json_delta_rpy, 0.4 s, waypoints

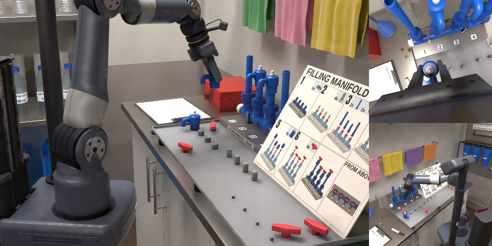R 373 397 231, 38 17 -91, 42 -91 0, 37. Base. Camera 473 -1126 580, -12 94 -31, 99 13 -1

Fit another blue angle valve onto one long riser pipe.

{"arm": {"position": {"x": 67.9, "y": 50.3, "z": 98.9}, "rotation": {"roll": 0.2, "pitch": 0.0, "yaw": 0.0}, "grip": 0.00}}
